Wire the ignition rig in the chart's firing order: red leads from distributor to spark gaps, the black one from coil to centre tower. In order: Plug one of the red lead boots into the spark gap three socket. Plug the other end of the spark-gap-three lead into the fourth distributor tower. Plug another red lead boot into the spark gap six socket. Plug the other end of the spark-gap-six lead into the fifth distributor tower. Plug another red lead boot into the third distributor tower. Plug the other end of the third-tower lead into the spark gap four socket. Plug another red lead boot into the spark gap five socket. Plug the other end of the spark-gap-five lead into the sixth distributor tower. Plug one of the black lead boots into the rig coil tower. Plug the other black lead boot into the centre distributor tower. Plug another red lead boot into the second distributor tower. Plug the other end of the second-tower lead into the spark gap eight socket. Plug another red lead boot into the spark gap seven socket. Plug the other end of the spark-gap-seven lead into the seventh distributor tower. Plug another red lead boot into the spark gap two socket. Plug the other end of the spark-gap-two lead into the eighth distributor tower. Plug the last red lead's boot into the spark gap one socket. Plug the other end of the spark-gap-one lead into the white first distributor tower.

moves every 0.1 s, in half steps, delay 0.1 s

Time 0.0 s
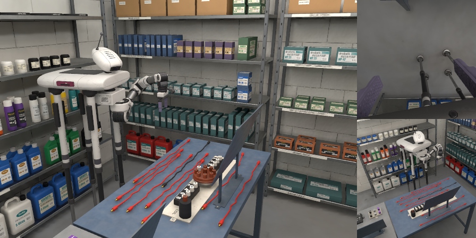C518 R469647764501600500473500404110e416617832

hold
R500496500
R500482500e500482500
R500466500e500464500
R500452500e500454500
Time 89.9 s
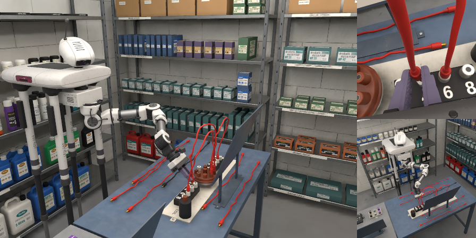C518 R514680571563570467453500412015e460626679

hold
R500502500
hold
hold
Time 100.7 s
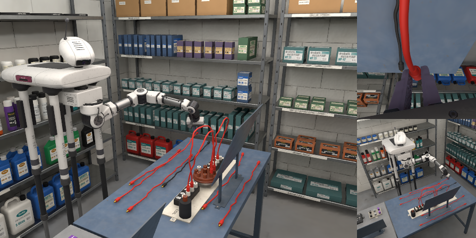C518 R530676719514591539402508518015e437614726

R535476422472474502500e542512442
R531478422472474500500e536508446
R529478424472474498500
R524480428472472498500
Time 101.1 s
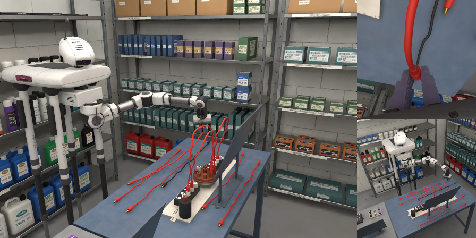C518 R538671702507597521400508497015e446616714

R518484430472472496500
R514488430472474494500
R512488434472474492500
R508490438472474492500
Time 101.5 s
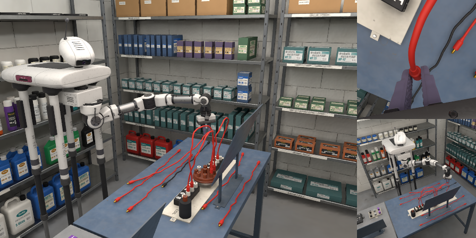C518 R543667685509600500404508472015e450618707

R502494440474472490500e488506524
R498498442474472488500e484506534
R494498448474474488500
R490502450474474486500
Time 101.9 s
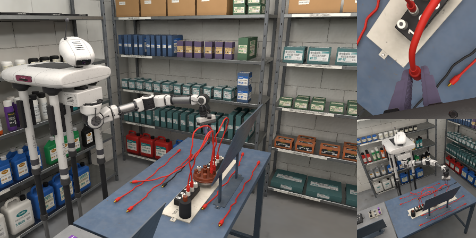C518 R543666672519597484413509452015e447620713

R488506454476474484500
R486506456476474484500
R484506458476474484500e470514544
R482508458476474484500e472514540
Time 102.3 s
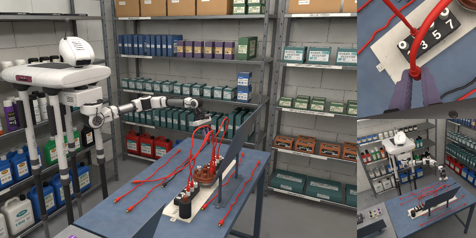C518 R541667662534590473425509434015e441624723

R482508458478474484500
R486508456478472484500
R492512456476472482500
R506520448476474482500
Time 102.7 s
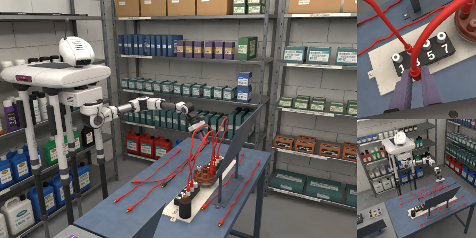C518 R538668653551580468441505419015e437628729

R522528444480478486500
R542534448488486492500e532524462
R556536458494494496500
R548536472
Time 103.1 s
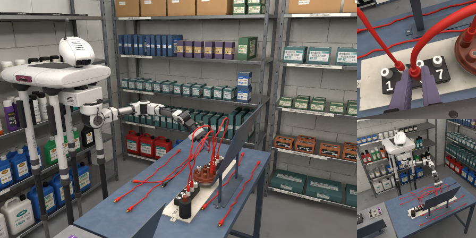C518 R543674643562571467452500412015e441633725

R530534484
R514520496
R504506500
hold
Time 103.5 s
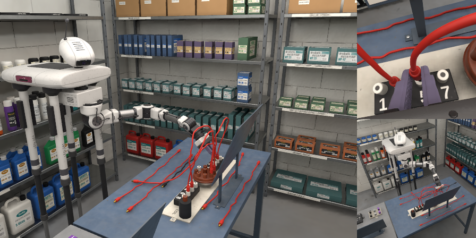C518 R550680639563570466453500412015e445637719

hold
hold
hold
hold
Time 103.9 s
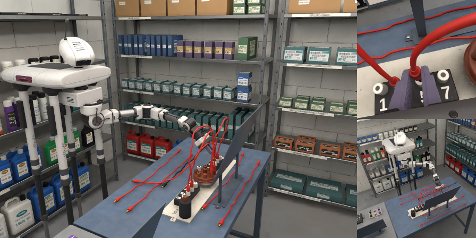C518 R550680639563570466453500412015e445637718

R498512500496500496500
R498520500494500492500e492516510
R498522500
R500514500498500498500
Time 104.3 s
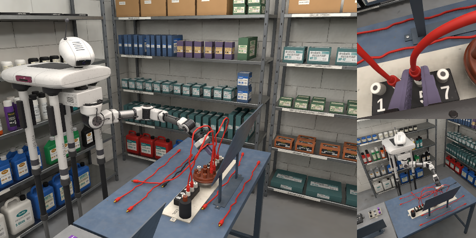C518 R550683639565567465453499412015e444639720

R498512500
R496508502
R498506500
R502506498
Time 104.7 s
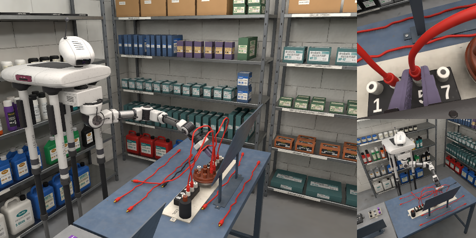C518 R550685639566566464453499412015e443641720

R502506498
R500508500
hold
hold
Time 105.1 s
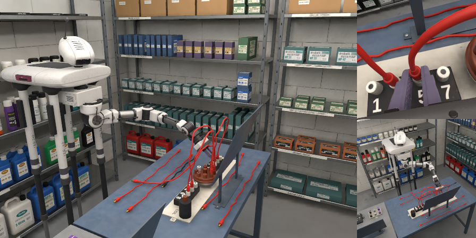C518 R550685639566566464453499412015e444641720

hold
R500518500500500500500
R500526500498500498500
R500528500500500502500
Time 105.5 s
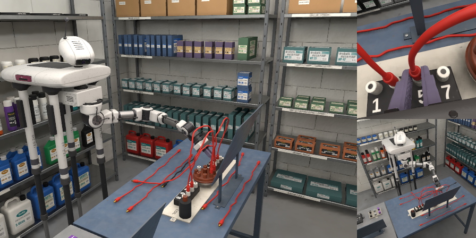C518 R550686639566566464453499412015e443642720

R502528498504500510500
R502528498508500514500
R502528498508500514500
R502526498508500514500
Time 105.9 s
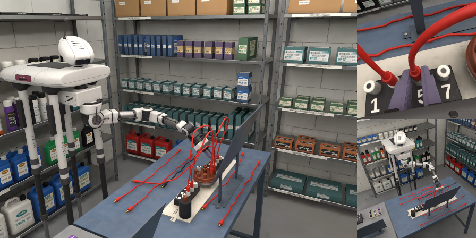C518 R550687639565568465453499412015e445642719

R502520498508500514500
R502512498504500508500e508490488
R500506500500500502500e500494500
R500500500498500498500e496498506
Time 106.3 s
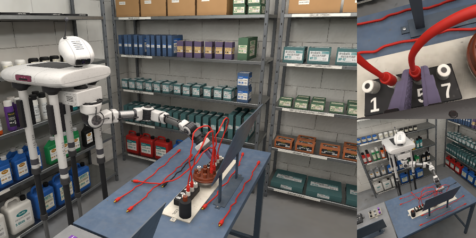C518 R550688639561572467453499412015e446640717

R500496500498500496500
R500496500498500496500
hold
hold
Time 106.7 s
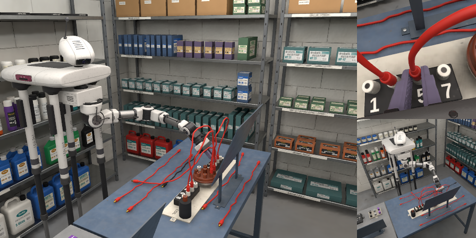C518 R550688639562570466453499412015e445640718

R500498500
R500502500500500500512
hold
hold
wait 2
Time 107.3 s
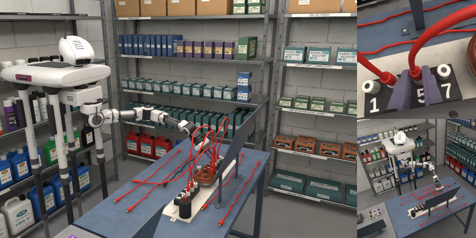C518 R550688639562570466453499412025e445640718

hold
R498498502
R486482508
R470466516
R448458530e466476550
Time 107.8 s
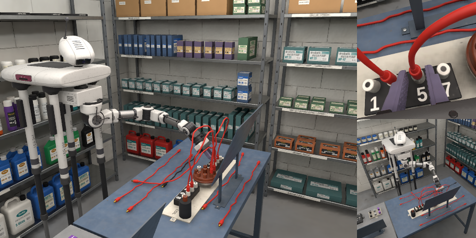C518 R548685640562570466453499412027e443639721

R434456538500500502505e456468560
R434444544504498510500
R442430542508498520500
R456418536512498528500
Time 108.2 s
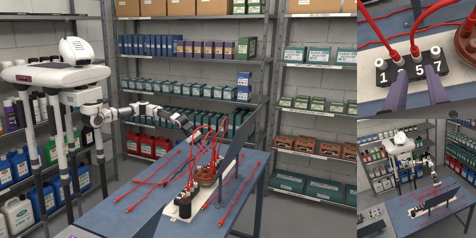C518 R536676647561572467454499411029e436633730

R464416526514496534500e506418484
R462424512516496536500e514418470
R454436500516498536500e516428464
R442452484516498536500
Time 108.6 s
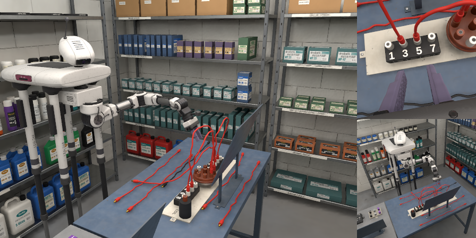C518 R526658652541588477457497410032e437613727

R430462470514496536500
R418476455514496534500
R410486447516498534500e522464452
R408494443516498536500e522468450
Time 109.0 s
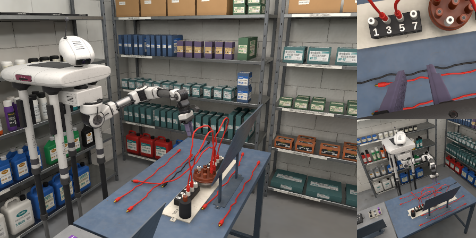C518 R511651645518597487460495408032e440605718

R406498443516496536500e524476448
R406504445516496536500e524488450
R406512449514496536500e524496452
R406522451514496536500e524502454
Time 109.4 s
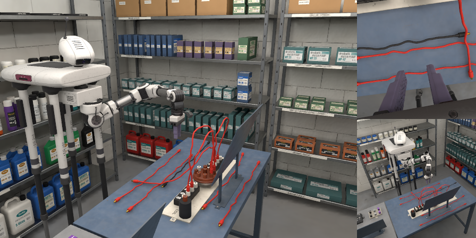C518 R491651633493600498464496407032e445601708

R404528453514496536500e526512454
R404536455516496534500e526520456
R406542457514496534500e526526456
R408548459514496534500e524532460
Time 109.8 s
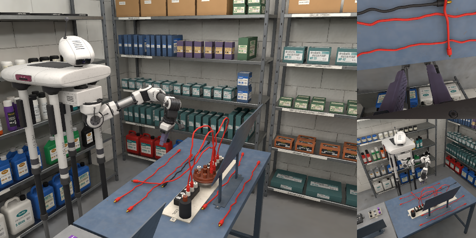C518 R473657624471595507467497406032e450604701

R410550463514498534500e524538460
R412552463514498532500e524544458
R414554463512496530500e522548460
R420560465512496530500e520556460
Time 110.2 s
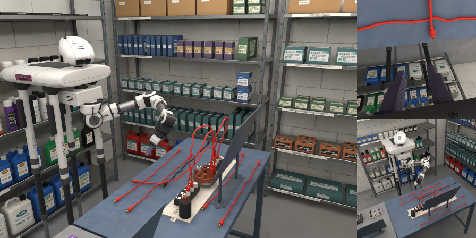C518 R454667616448584515470499405032e455611693

R432568468510496528500e518562458
R462580474508498518500e514560462
R492586482504498510500e510560470
R508576490e506550478
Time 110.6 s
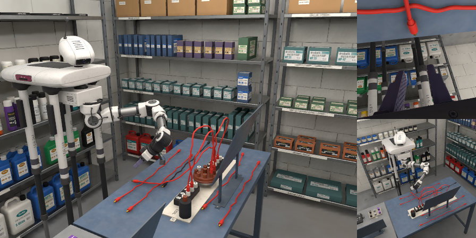C518 R440682609433572520472500404032e459624684

R514560496e504532488
R510532498
R504510500
hold
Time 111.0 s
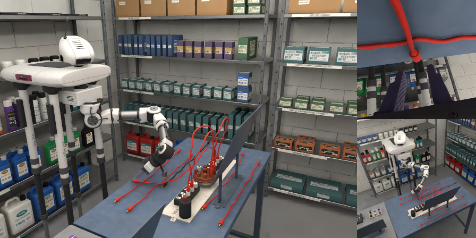C518 R442695607431570520473500404032e460631681

hold
hold
hold
R492512502498498496495
R484526504498498494500
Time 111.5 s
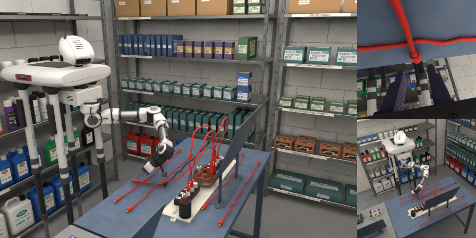C518 R442695607432570520473500404032e460631681

R482532504498498492500
R484532504498496494500
R490528502498498496500
R496522502
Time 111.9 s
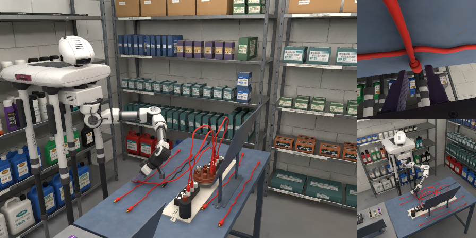C518 R438702608435574517475500403027e459634684

R500512500
hold
hold
R500502500500500500473
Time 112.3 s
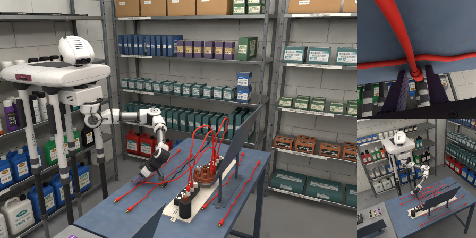C518 R438704608435574517475500403027e459635684

hold
hold
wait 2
R500502498
hold
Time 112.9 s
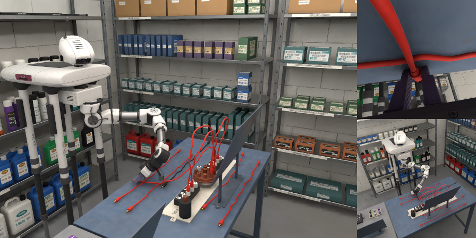C518 R438704609435574517475500403015e459635684

hold
hold
R500480498
R500454498500500498500
R502426500498500494500e498446510
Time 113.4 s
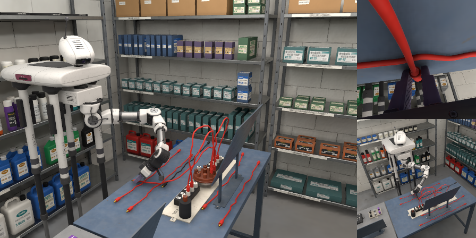C518 R438701608435574517475500403015e459633685

R502408500496502490500e496432510
R504398498496502484500e492426512
R504396498494502480500e488424514
R504396498494504478500e482420518
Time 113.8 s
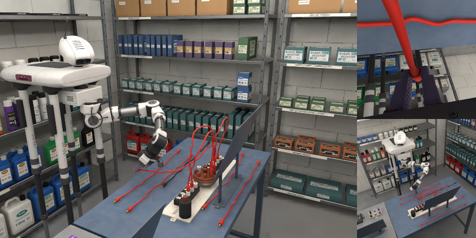C518 R439681608443581516474500404015e457617688

R504394500494504478500e480424514
R508394498492504478500e476428514
R510396498492504478500e476436512
R518400498492504474500e484462512
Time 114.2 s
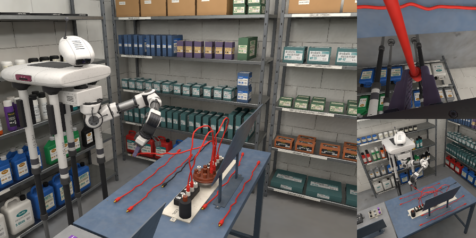C518 R440658608459590512471500404015e452601691

R530406498490506470500e484466512
R544424498488506468500
R552442498488504466500
R560462496486504464500
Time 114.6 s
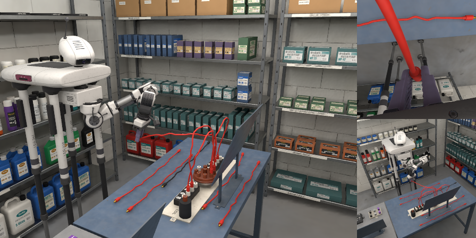C518 R448640608480598506467499405015e448594694

R568478496486504464500e494500518
R574492496486504464500e506524516
R576502497486504464500e504524520
R580510497486506466500e498516526
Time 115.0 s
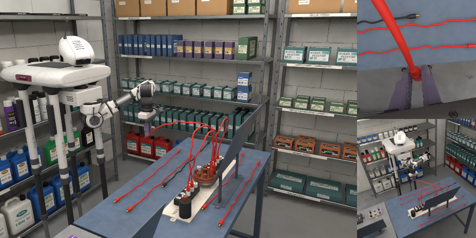C518 R463636607507600497465499406015e448596698

R582518497486506466500e496516528
R584528495484506464500e498522528
R586538493484506464500e500530530
R588548491484506466500e504540528
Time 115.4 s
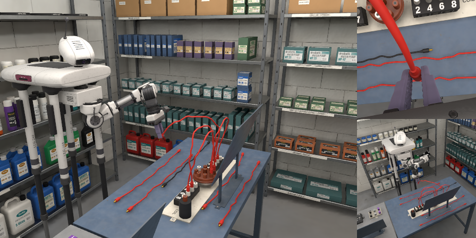C518 R478639606528595488461500408015e448599702

R590558489484506468500e506548526
R590566489484506468500e506552522
R586570489484506470500
R584568485486506472500
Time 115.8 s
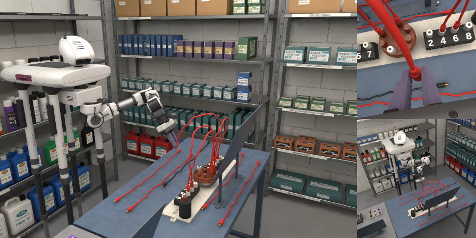C518 R500652604552582475457500410015e449612708

R586564479488506476500e514560496
R588558471490504484500e518550478
R588552463494502490500e524544456
R580544461e524538448
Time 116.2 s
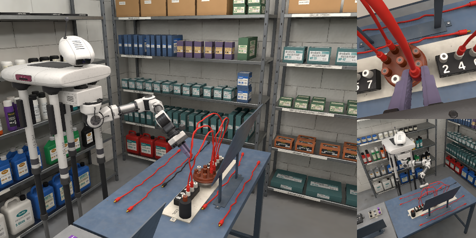C518 R516664600562572468454500411015e452621706

R566536464e520524448
R546532474
R528530482
R512522492
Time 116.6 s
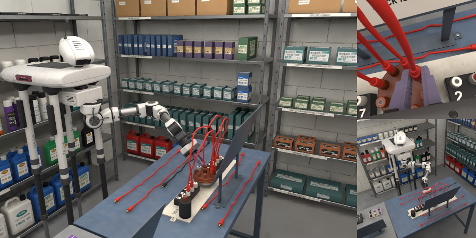C518 R531673593563570467453500412015e457628695

hold
hold
hold
hold
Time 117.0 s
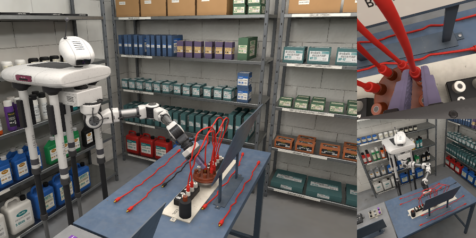C518 R532675593563570467453500412015e457629694

hold
hold
R498508498498500496500
R498514498496500494500
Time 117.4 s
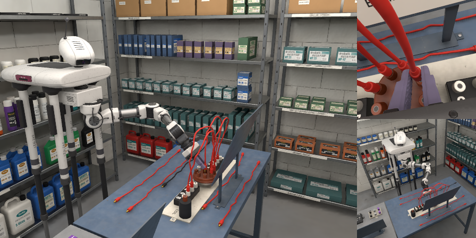C518 R532675592563570467453500411015e457629694

R498518498
R500514500498500498500
R498510502
R496508502
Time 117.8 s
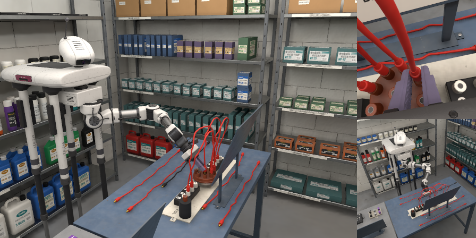C518 R532678592565568466453500411015e456632695

R500506500
R504506498
R500510498
R498508500
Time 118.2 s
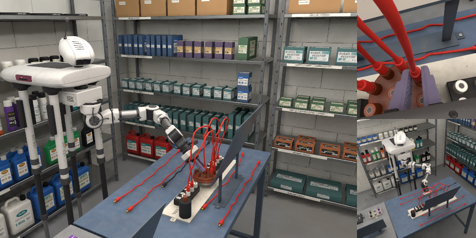C518 R532679592565567465453500411015e457633695

hold
hold
hold
R498518500500502500500
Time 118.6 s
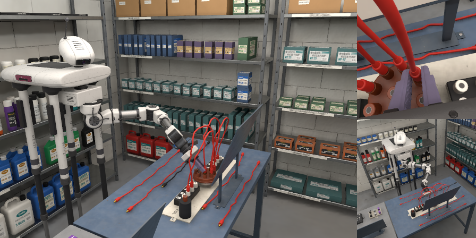C518 R532679592566567465454500411015e456633696

R498528500e500508500
R500528500502500504500
R500528498506500510500
R502528498508500514500
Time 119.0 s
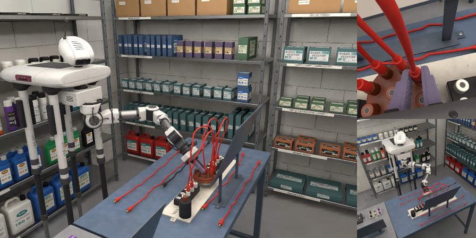C518 R532680592566566465453500412015e456634696

R502526498508500514500
R502518500506500512500
R502518498506500512500
R500512498504498508500
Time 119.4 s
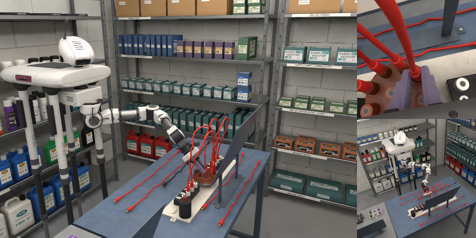C518 R532681592562571467453500412015e457632693

R500506500502498502500
R498502500500500500500
R498498500498500498500
R498496500498500498500
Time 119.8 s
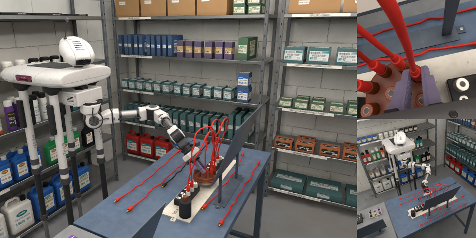C518 R532681592562572467453500412015e457632693

hold
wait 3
R498500500
R498502500500500500512
hold
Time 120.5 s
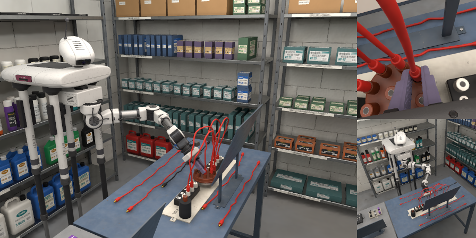C518 R532681592562571467453500412015e457632694

hold
hold
R498498502
R486482510e496482512
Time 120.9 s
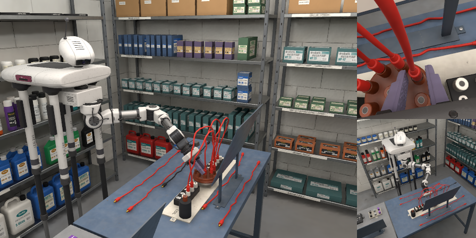C518 R532681592562571467453500412027e457632694

R470464518e492470526
R446456530e484472548
R428460538498498502505e478472558
R420464541496492512500
